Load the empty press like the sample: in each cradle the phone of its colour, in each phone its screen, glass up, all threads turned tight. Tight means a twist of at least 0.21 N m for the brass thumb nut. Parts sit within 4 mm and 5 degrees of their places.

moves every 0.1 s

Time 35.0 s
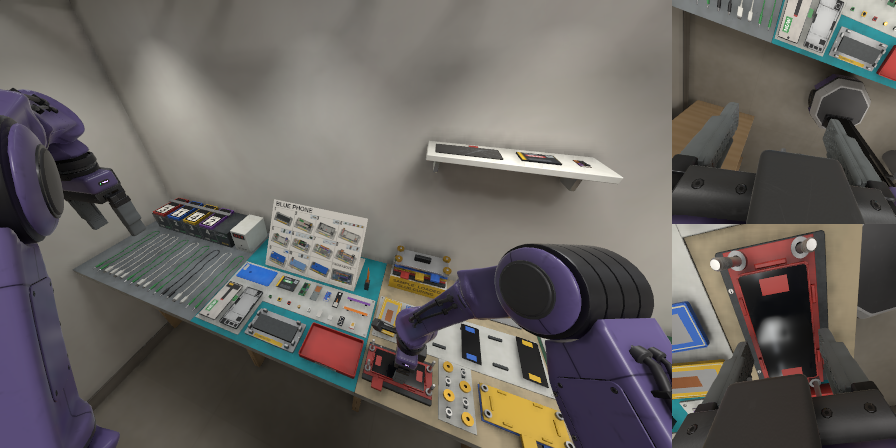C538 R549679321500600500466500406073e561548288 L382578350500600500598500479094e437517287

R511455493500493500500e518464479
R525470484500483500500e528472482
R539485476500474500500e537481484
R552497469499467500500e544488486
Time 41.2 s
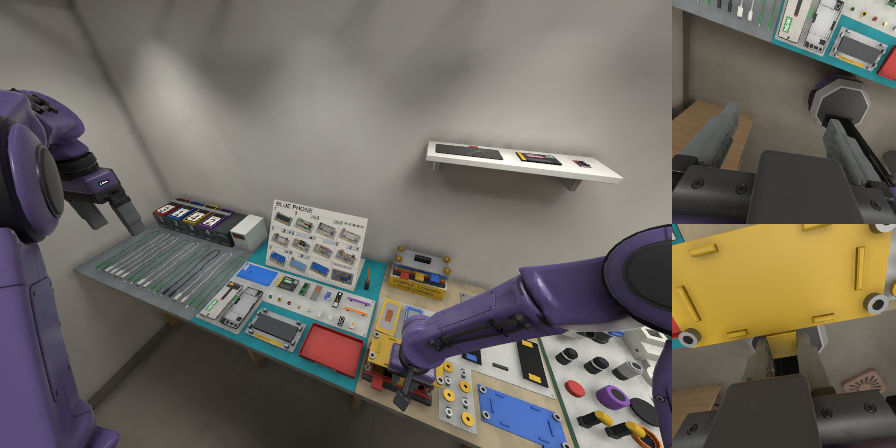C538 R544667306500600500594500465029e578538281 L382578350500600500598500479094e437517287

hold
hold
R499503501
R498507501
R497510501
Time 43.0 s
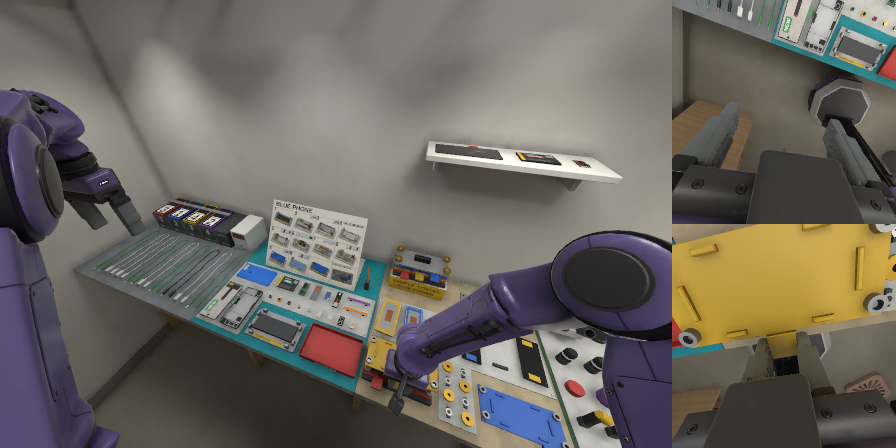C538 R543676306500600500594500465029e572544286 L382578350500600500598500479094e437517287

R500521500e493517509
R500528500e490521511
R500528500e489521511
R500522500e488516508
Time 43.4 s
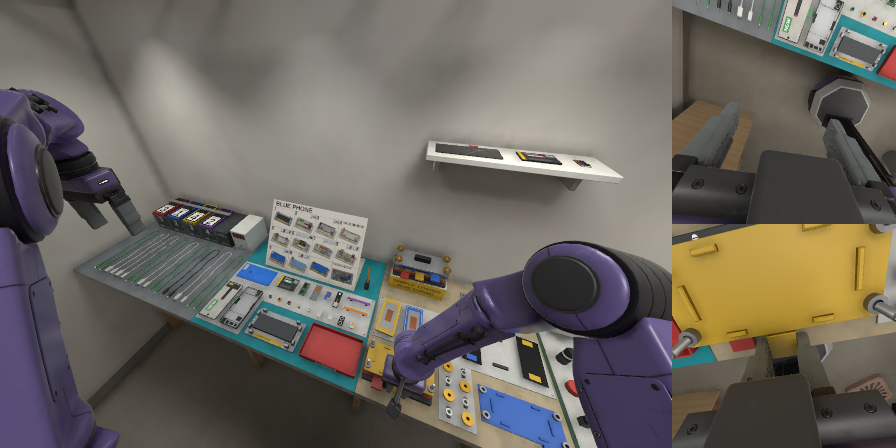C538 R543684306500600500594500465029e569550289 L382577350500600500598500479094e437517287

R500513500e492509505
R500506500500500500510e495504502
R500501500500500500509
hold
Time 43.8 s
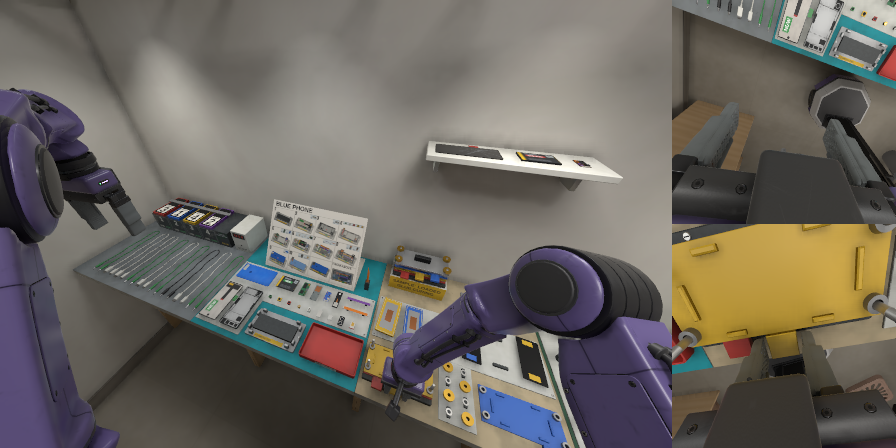C538 R543686306500600500594500465038e567552291 L382578350500600500598500479094e437517287

hold
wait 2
R500494500
R500486500
R500471500
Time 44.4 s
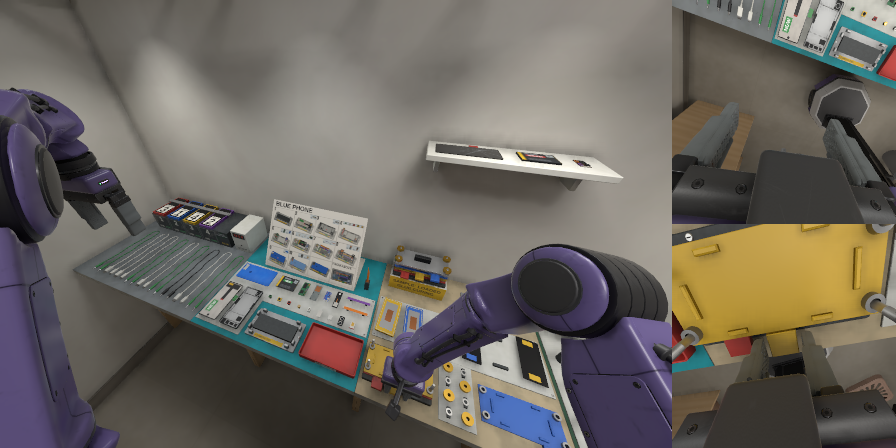C538 R543685306500600500594500465038e568551290 L382577350500600500598500479094e437517287

R500459501
R501454505e529472481
R502457512500501500500
R503470528
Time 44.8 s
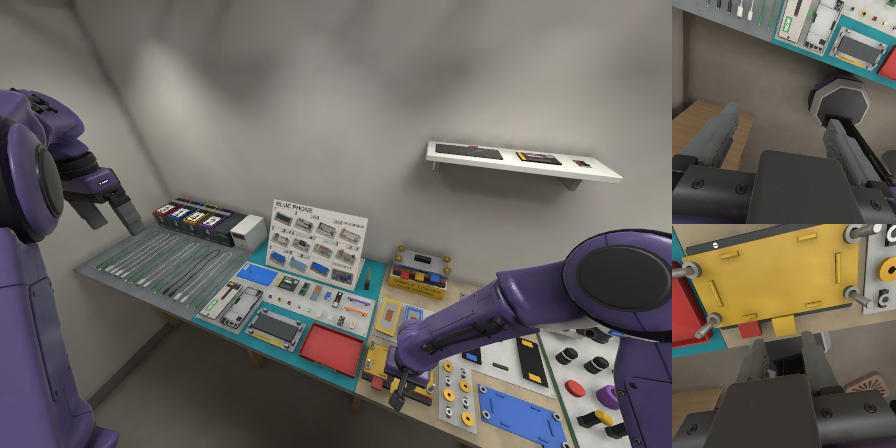C538 R543671308500600501594500465038e575542285 L382577350500600500598500479094e437517287

R505485544500502500500
R506497557499503500500e520526509
R508503565499503500538e515534514
R508504568500503500500e510538515
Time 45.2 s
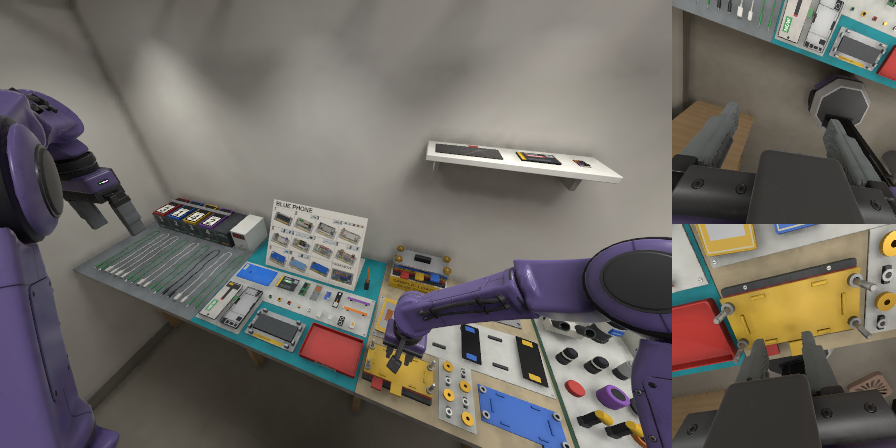C538 R545668324500600500593500462043e582548286 L382577350500600500598500479094e437517287

R509504569500503500500
R509504569501503500500
R508505569501503500500
R507510564
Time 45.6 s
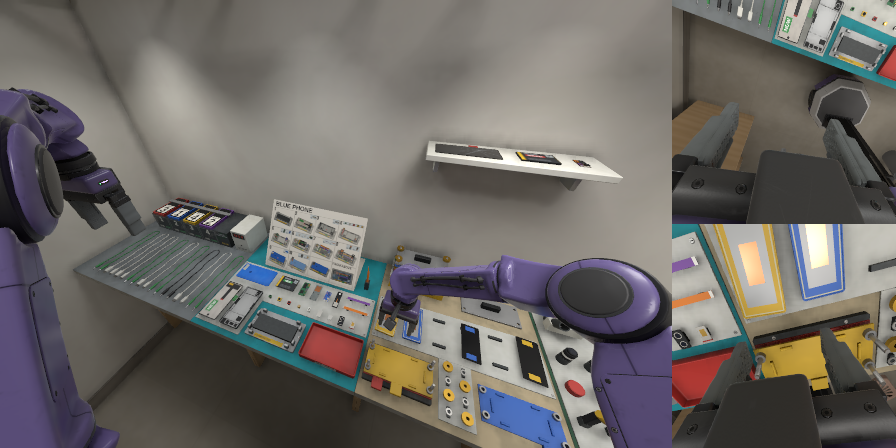C538 R548669346500600499591500459076e581561291 L382577350500600500598500479094e437517287

R506514557501502500500
R504515544
R503513530
R501508516
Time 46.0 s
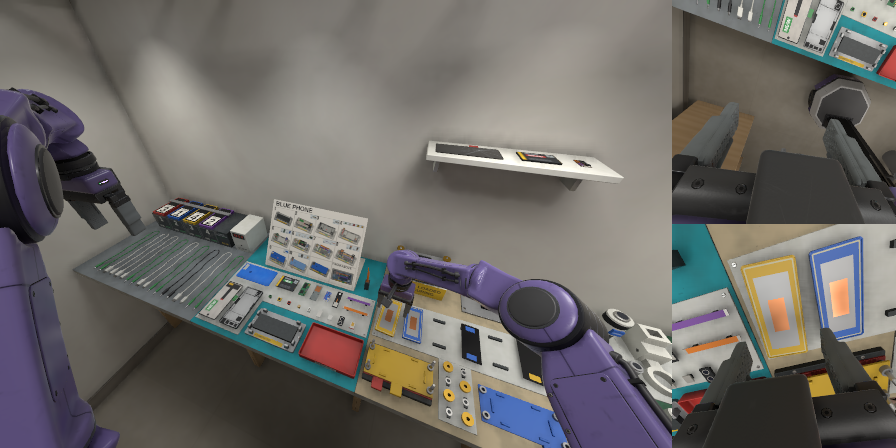C538 R549673362500600499591500458076e575575294 L382577350500600500598500479094e437517286

R500504507
hold
hold
hold
R500504500
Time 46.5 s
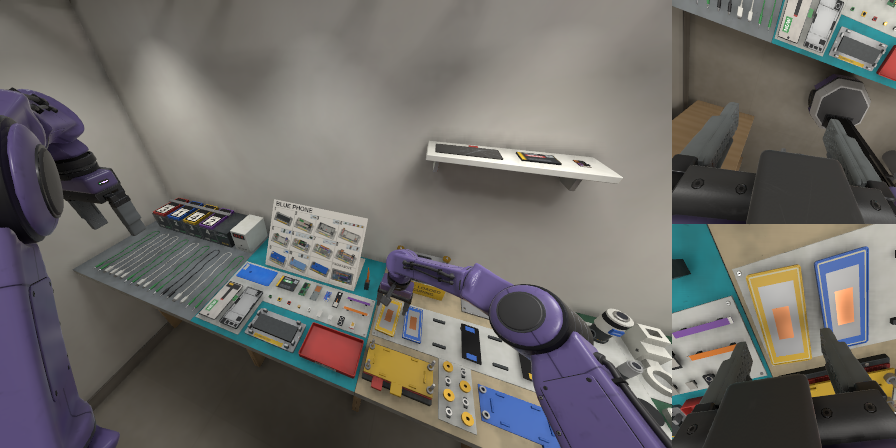C538 R550674364500600500591500458076e574577295 L382577350500600500598500479094e437517287

R500509500
R500517500
R501525501
R501530501
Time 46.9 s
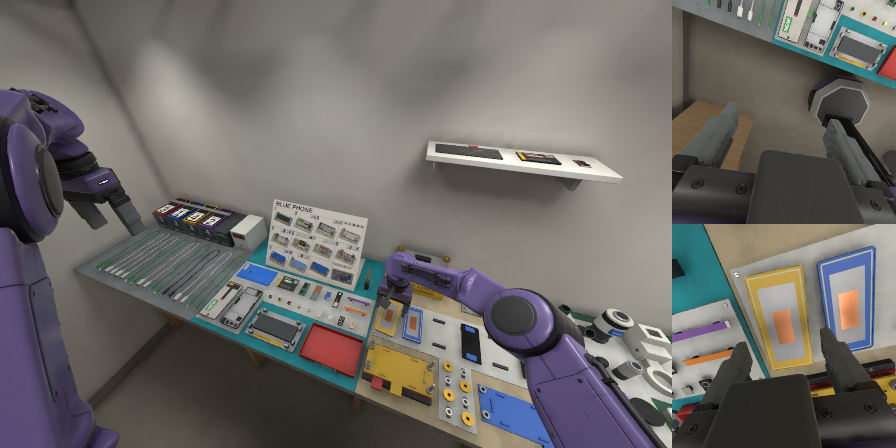C538 R549679364500600500591500458076e572581295 L382577350500600500598500479094e437517287

R501532501
R500526501
R500519501
R500511500
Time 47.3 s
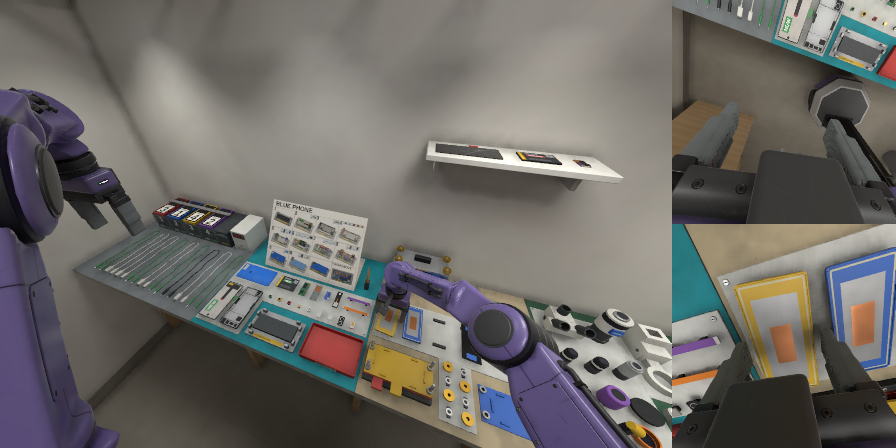C538 R550688364500600500591500458076e569590295 L382577350500600500598500479094e437517287

hold
hold
hold
R500500500500500500483
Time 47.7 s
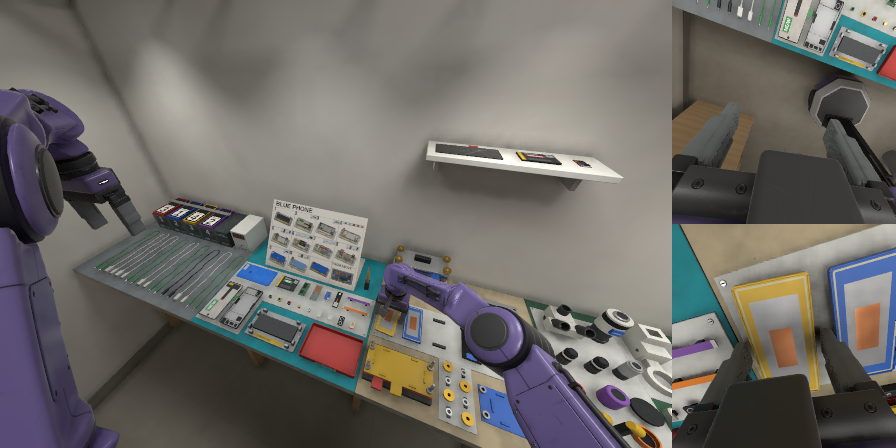C538 R550689364500600500591500458076e569591295 L382577350500600500598500479094e437517287

hold
hold
hold
R500499500500500500492
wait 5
R500499500
hold
hold
R500492500
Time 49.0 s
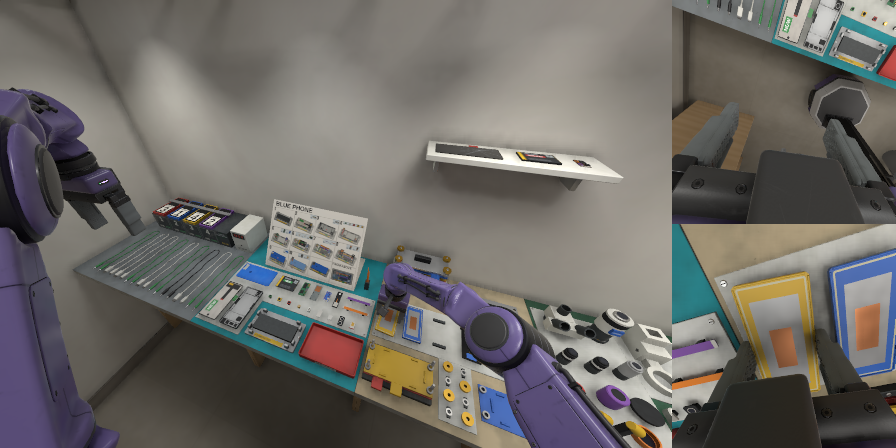C538 R550689364500600500591500458066e569591295 L382577350500600500598500479094e437517287

R500482500e508485502
R500465499500501500500e516469501
R500453496500505500500
R502451488500516500500
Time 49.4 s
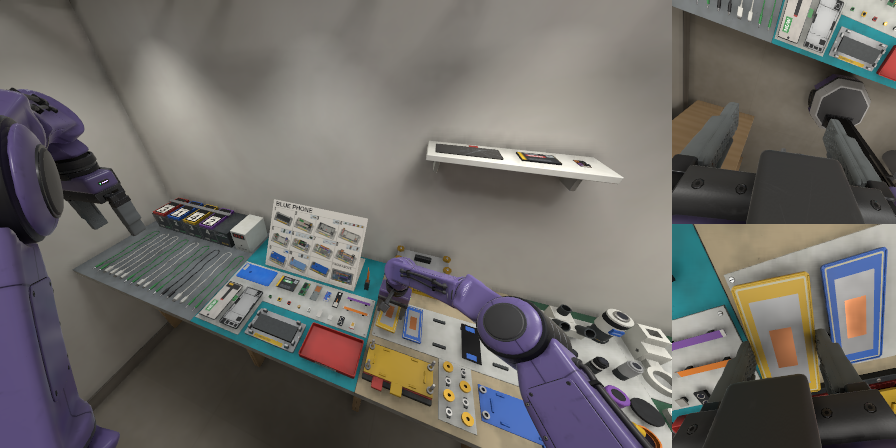C538 R550681364500600501590500456066e572583295 L382578350500600500598500479094e437517286

R502459479500527500500
R503474470499539500500
R504487464499547500500
R504496461499551500500e502461491
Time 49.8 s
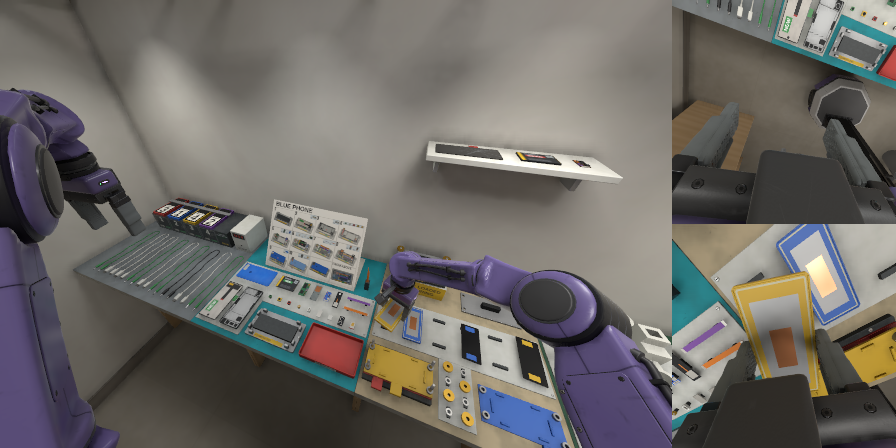C538 R550670356500600501568500427066e577566293 L382578350500600500598500479094e437517287

R505499460499553500500
R504500460499553500500
R504499461500552500500
R504499462500550500500
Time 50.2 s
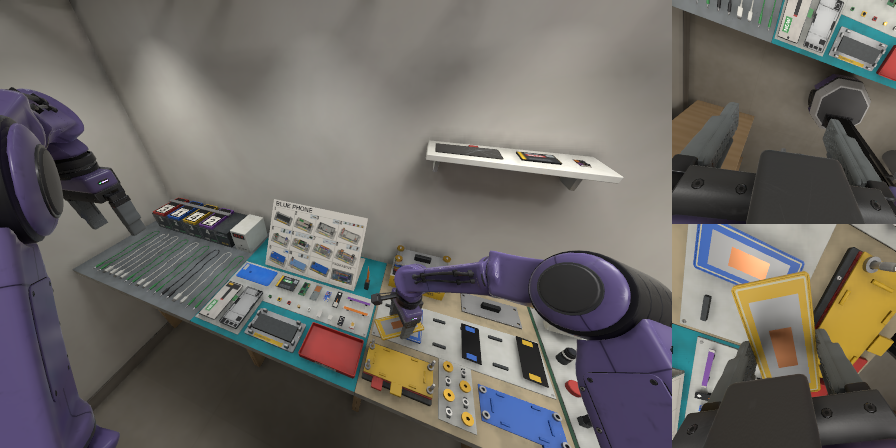C538 R551670344500600500516500401066e574554290 L382577350500600500598500479094e437517287

R505499465500547500500
R504499472500538500500e488481493
R503500480499527500500
R502500489499515500500
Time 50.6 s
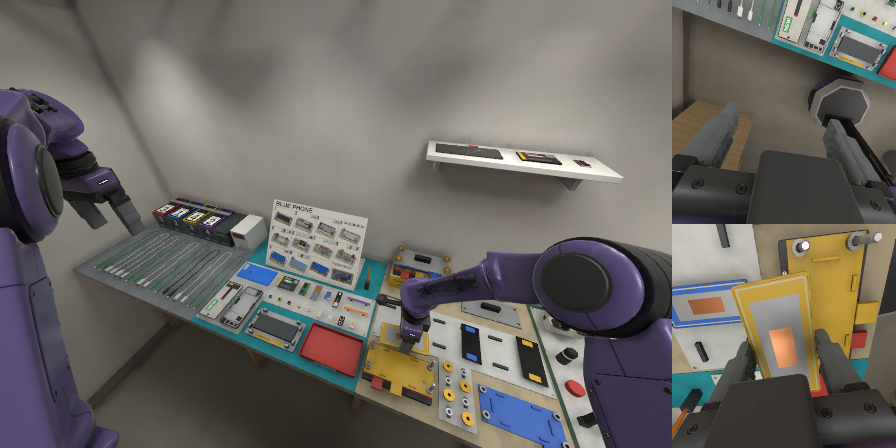C538 R553670334500600500470500404066e570547288 L382577350500600500598500479094e437517287

hold
hold
hold
hold
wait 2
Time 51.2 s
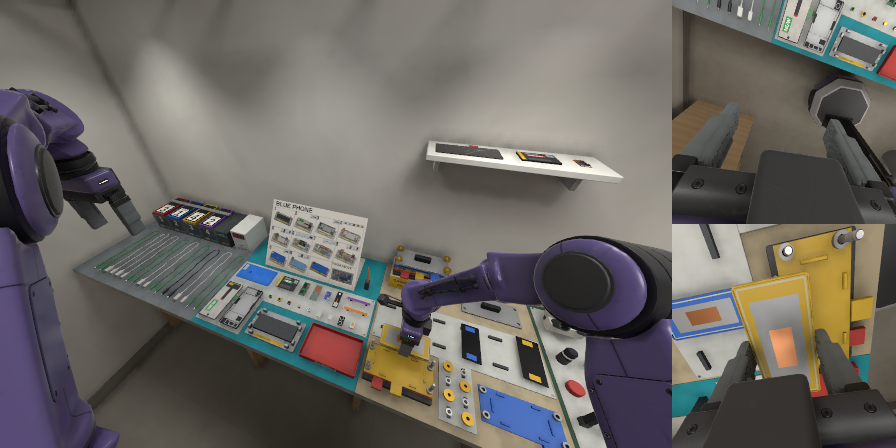C538 R553670333500600500465500406066e570546288 L382577350500600500598500479094e437517287

R500500499
hold
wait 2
R498501494
R495502487
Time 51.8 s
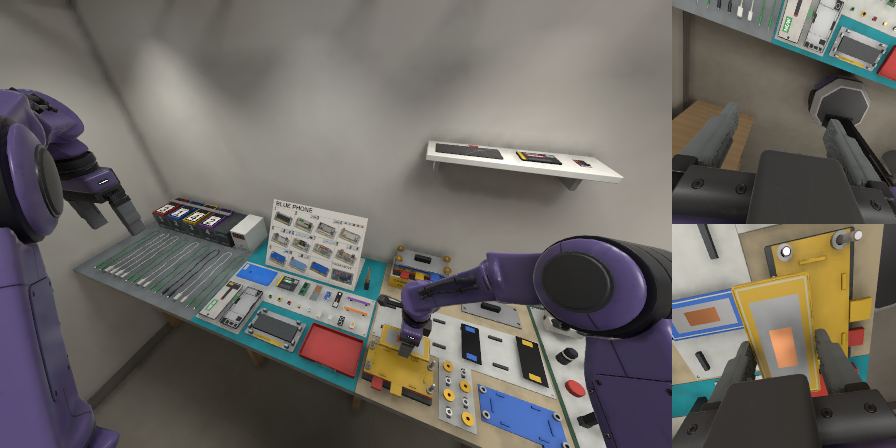C538 R553670332500600500465500406066e569546287 L382577350500600500598500479094e437517287

R490506476
R487511468501500500500
R489523470
R492533478
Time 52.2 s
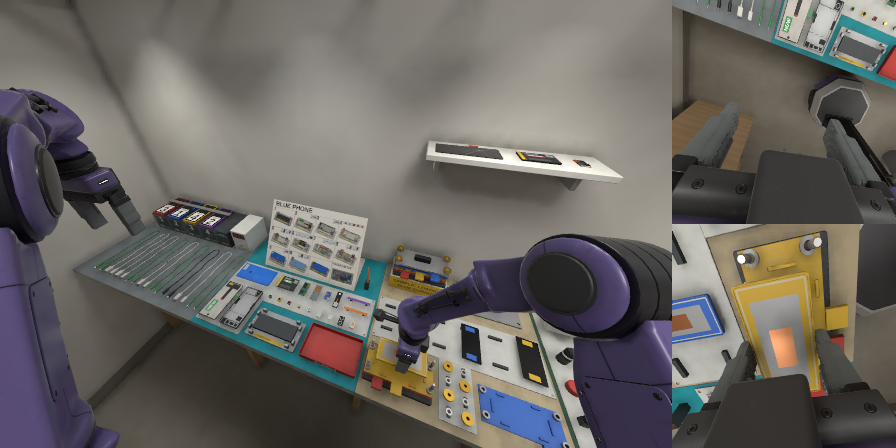C538 R549675323500600500465501406066e565544287 L382577350500600500598500479094e437517287

R496535489
R499528496
R500517499
R500508500500500500510
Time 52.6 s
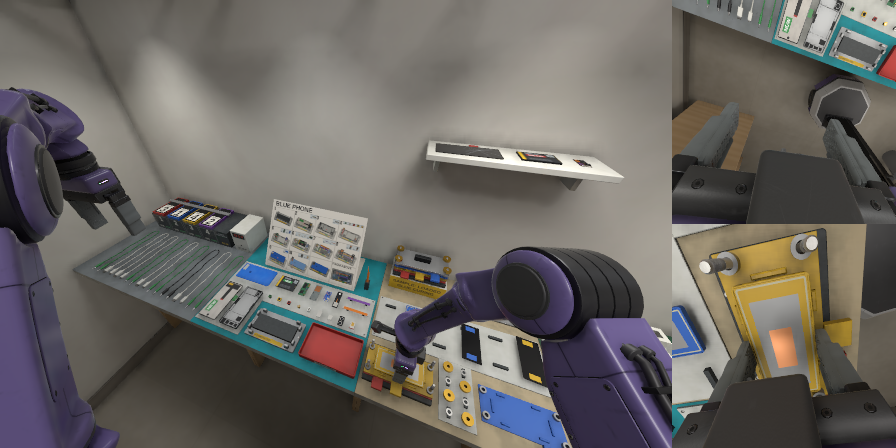C538 R548684321500600500465500406068e561551290 L382577350500600500598500479094e437517286

R500502499500500500507
R500500499
hold
hold
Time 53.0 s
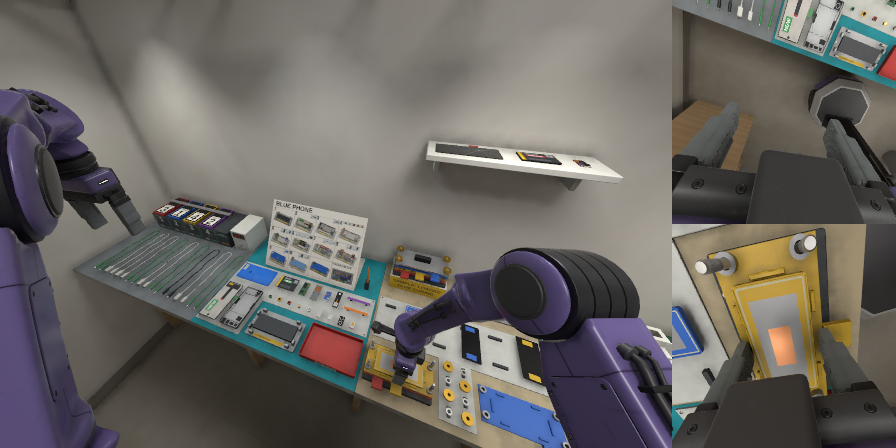C538 R548684321500600500465500406073e561552290 L382577350500600500598500479094e437517287

hold
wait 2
R500493500
R500484500
R500467500e507474488
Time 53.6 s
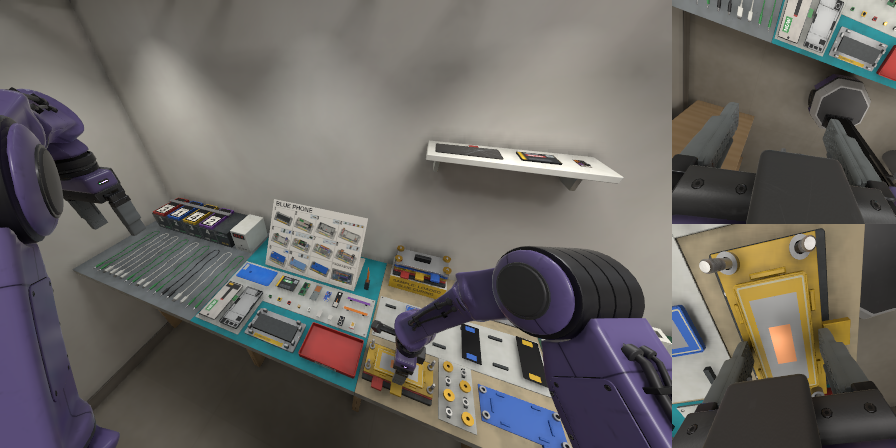C538 R548682321500600500465500406073e561550290 L382577350500600500598500479094e437517287

R502456500500499500500e512466483
R513456501500495500500e521467482
R526465502500489500500e531475484
R545480503500481500500e545488488
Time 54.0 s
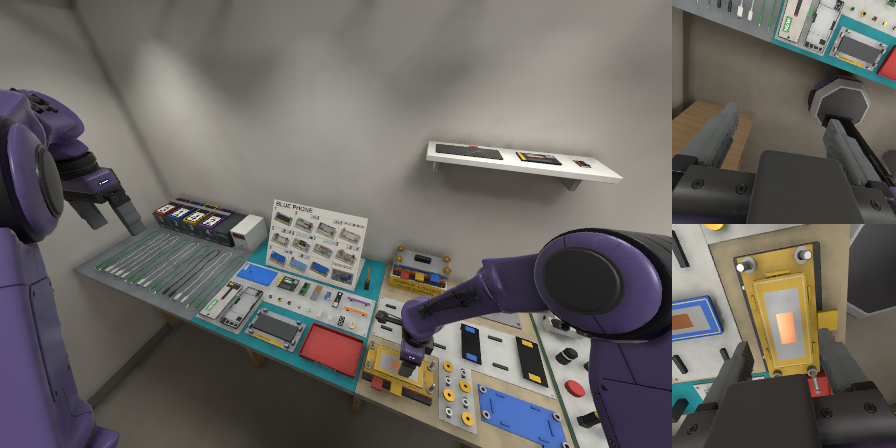C538 R552669321500600501469501405073e567540285 L382578350500600500598500479094e437517287

R561492504500475500500e556499489
R571499504500471500500e563507488
R575502504500470500500e566513485
R576503504500469499500e565516481
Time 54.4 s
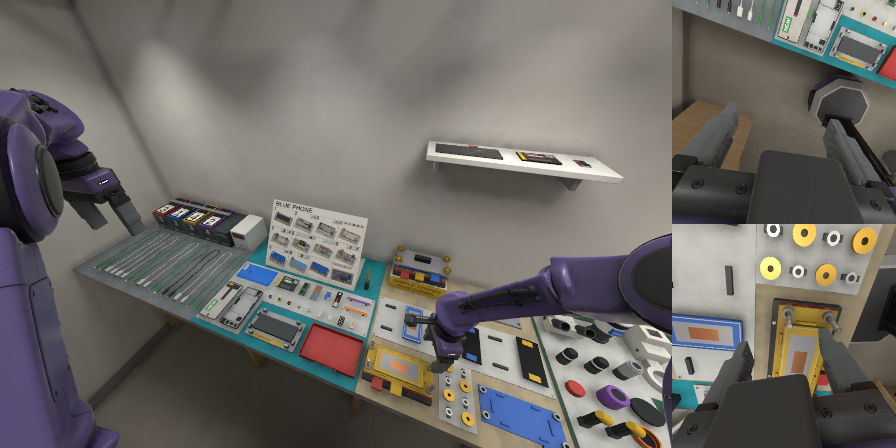C538 R572667323500600501499501400073e586541280 L382577350500600500598500479094e436517287

R576503504500470499500
R576503504500469499500
R576503505500469500500
R576503504499469500500e550528471
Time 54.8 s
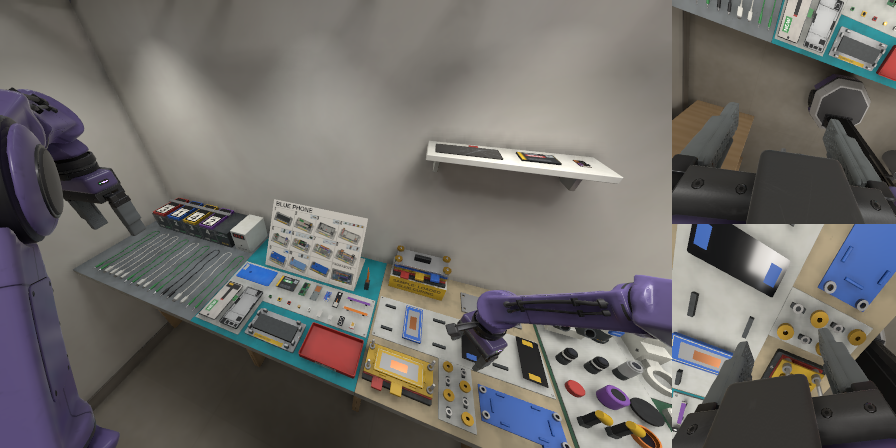C538 R596668324500600501533501406073e606547273 L382577350500600500598500479094e437517287

R576503504500469499500e545531472
R576503504500469499500
R576502504500469499500
R576502504500469499500
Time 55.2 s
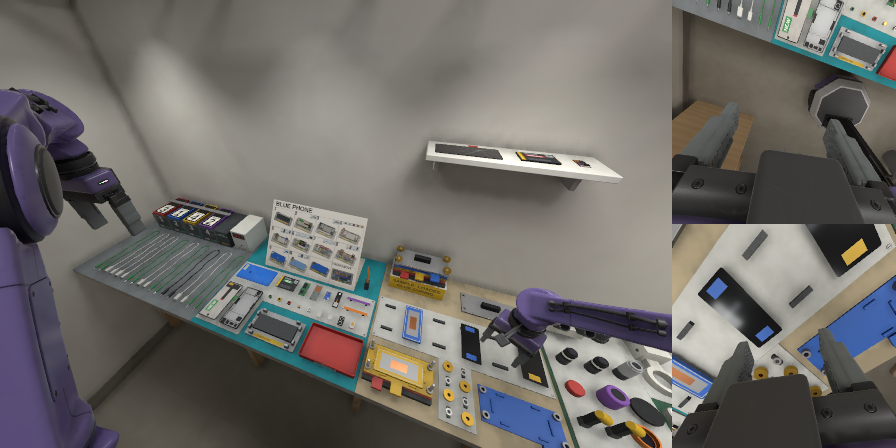C538 R621669326500600500563500423073e619557264 L382577350500600500598500479094e436517287

R575503504500469500500
R571510504500471500500
R563516504500473500500
R548519503500479499500
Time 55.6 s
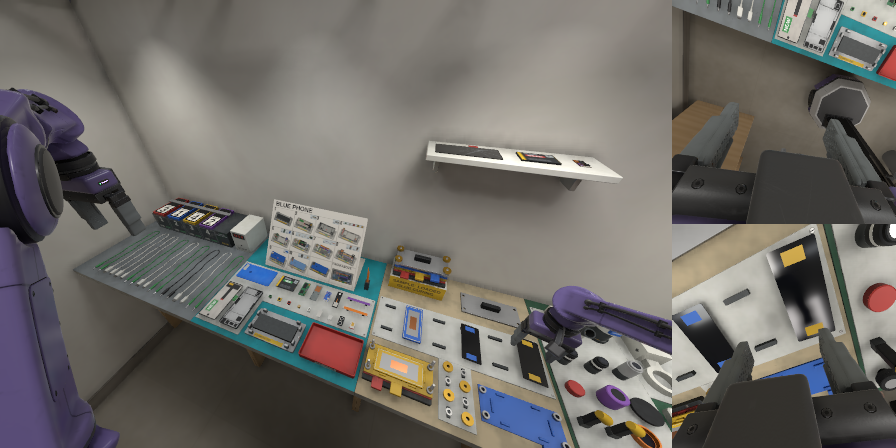C538 R644671327499600500585501447073e624569262 L382577350500600500598500479094e437517287

R532517502501485499500
R517511502
hold
hold
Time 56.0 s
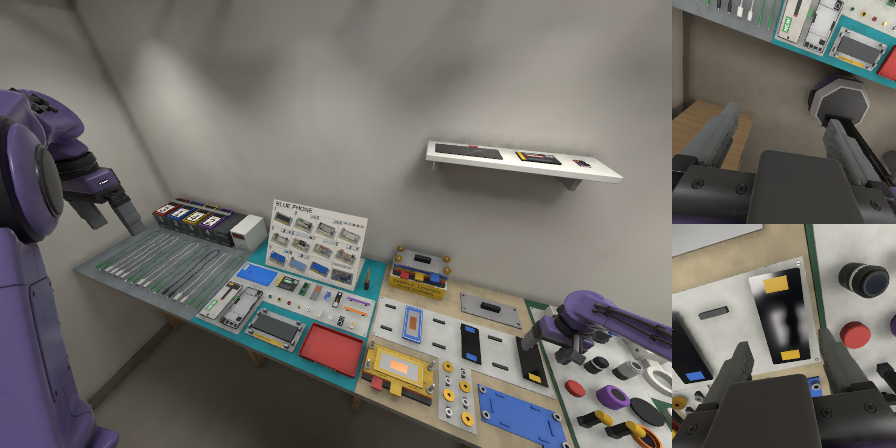C538 R652676328499600500591500459073e624576263 L382577350500600500598500479094e436517287

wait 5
R499499500
hold
hold
R500500500
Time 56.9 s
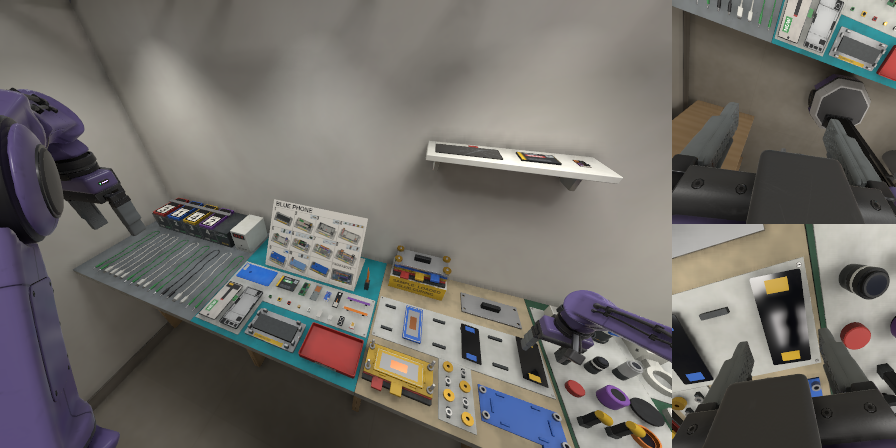C538 R653676328500600500591500459073e624576263 L382577350500600500598500479094e437517287

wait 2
R500504500
R500509500
R500517500
R501523500
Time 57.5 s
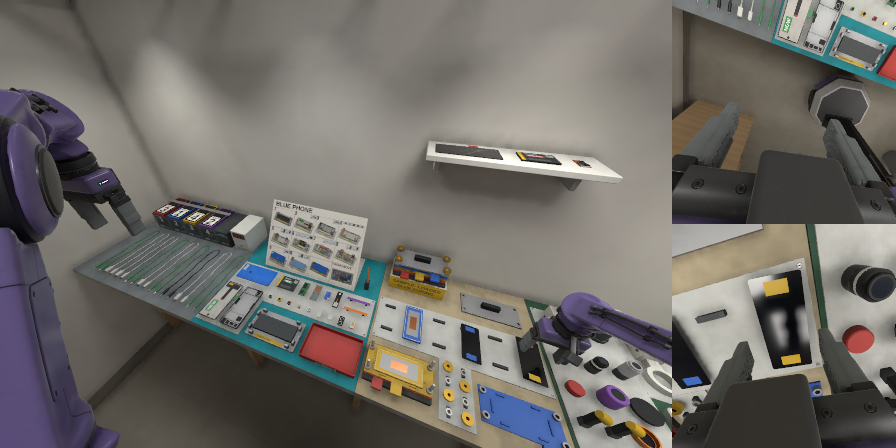C538 R653679328500600500591500459073e623577264 L382577350500600500598500479094e437517287

R500529500
R501529500
R500525500
R500518500
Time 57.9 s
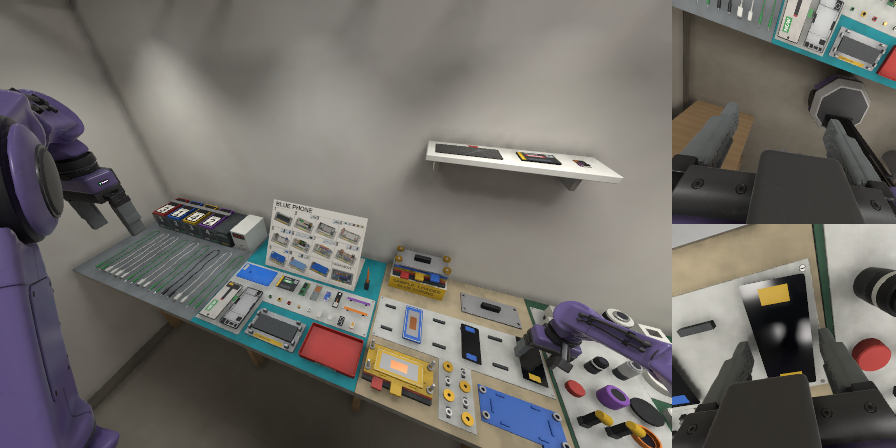C538 R653687328500600500591500459073e621584267 L382577350500600500598500479094e437517287

R500511500500500500500
hold
hold
hold
hold
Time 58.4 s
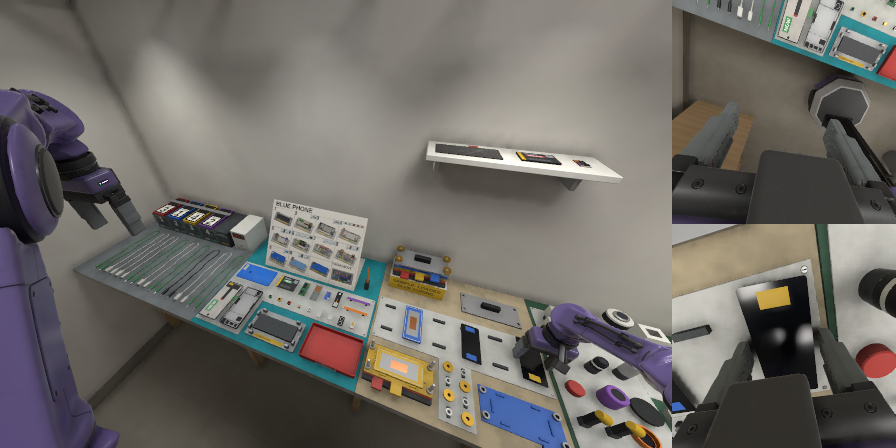C538 R653690328500600500591500459073e620587268 L382577350500600500598500479094e437517287

R500500500500500500486
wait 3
R500500499500500500497
hold
hold
R500500500
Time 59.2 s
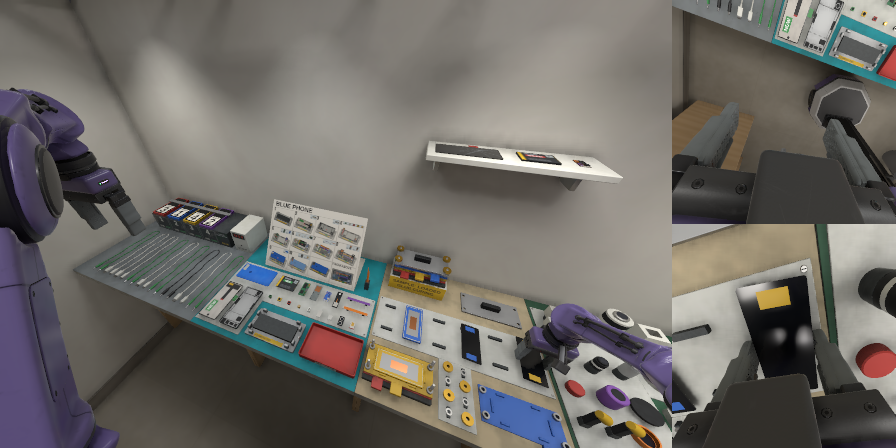C538 R653690328500600500591500459061e620587268 L382577350500600500598500479094e437517287

Re501502498
hold
hold
hold
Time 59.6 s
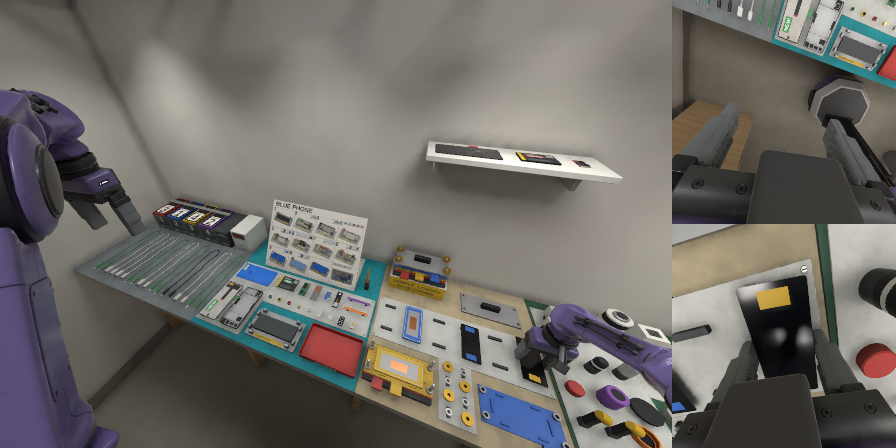C538 R653690328500600500591500459061e620587267 L382578350500600500598500479094e437517287

hold
R500493500
R500485500
R499469500
R495457499500502500500
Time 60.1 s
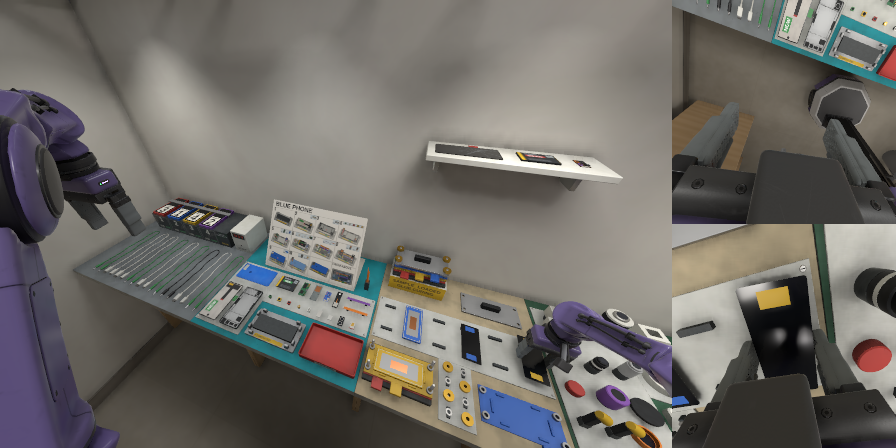C538 R653686328500600500591500459061e621584266 L382578350500600500598500479094e437517287

R481453500500508500500
R465457499500515500500e507456486
R448471499499521500500e501461491
R437484498499526500500e494465500
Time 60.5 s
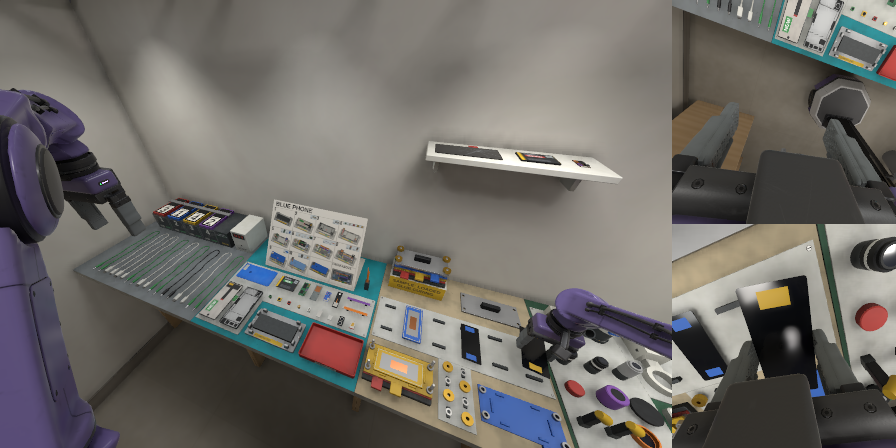C538 R644673328500600501585500448061e624570262 L382578350500600500598500479094e437517287

R431494498499529500500
R429498498500530501500
R428499497500530501500
R428500497500530501500e472473522
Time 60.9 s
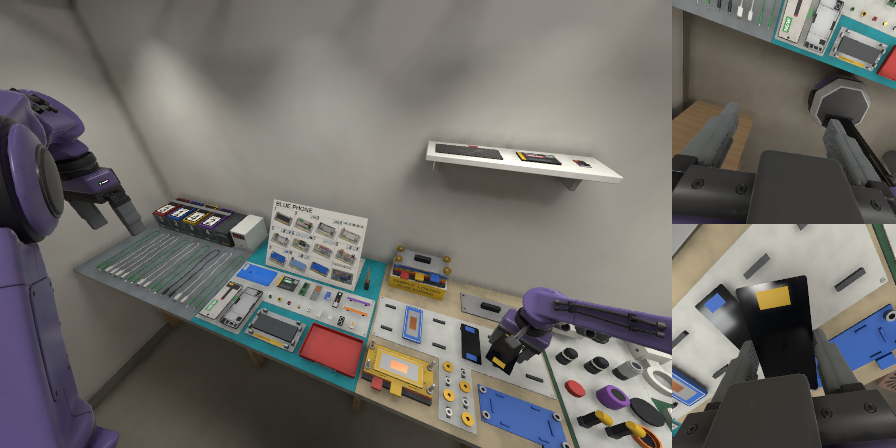C538 R622671327500600500564500423061e619559265 L382577350500600500598500479094e437517287

R428500497500530500500e467475525
R429500498500530500500
R429500498500530501500
R429500498500530501500
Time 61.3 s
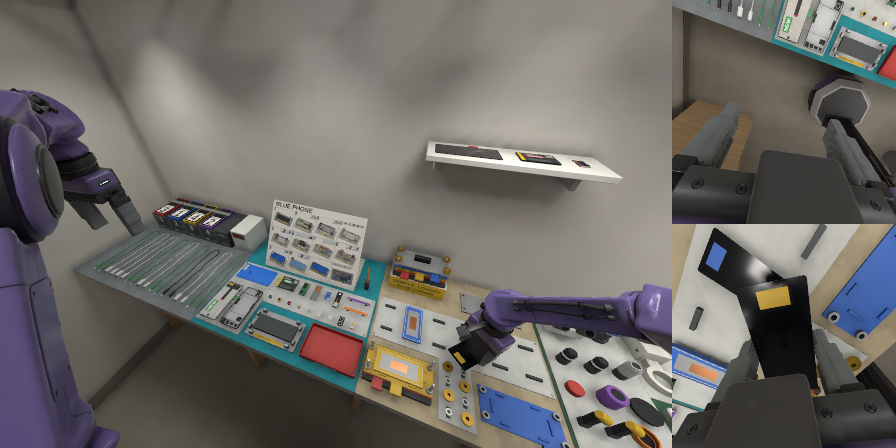C538 R601671327501600500539500408061e606551274 L382578350500600500598500479094e437517287

R428500498500530501500
R429499497500530500500e444485523
R429500497500530501500
R429500498500530501500
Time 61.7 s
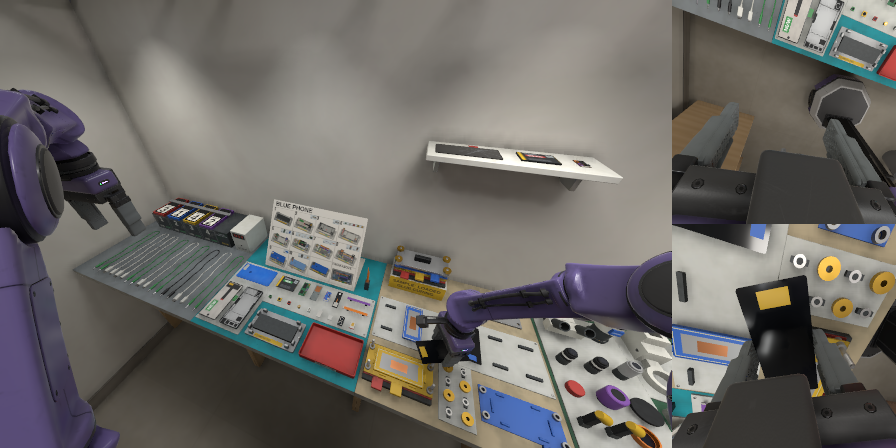C538 R575671326500600500502500400061e588546282 L382578350500600500598500479094e437517287

R433500498500528501500
R438500498500526500500
R452500498500520500500
R466500498500514500500
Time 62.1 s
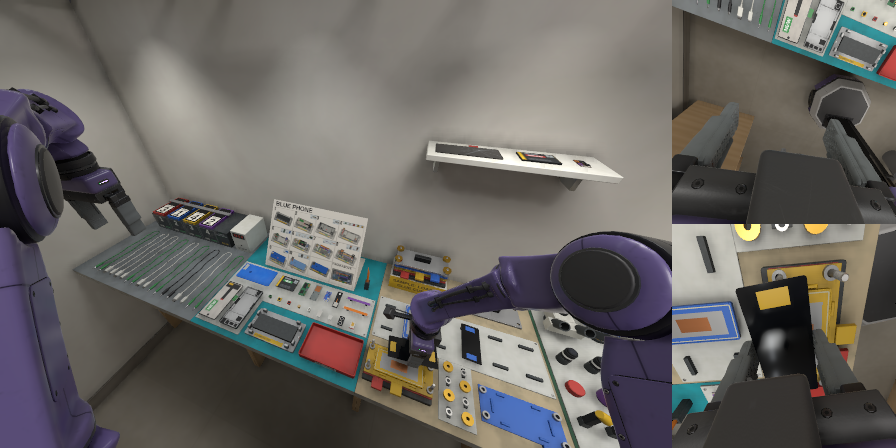C538 R555671326500600500472500404061e570543286 L382577350500600500598500479094e437517287

R481499499500508501500
hold
hold
hold
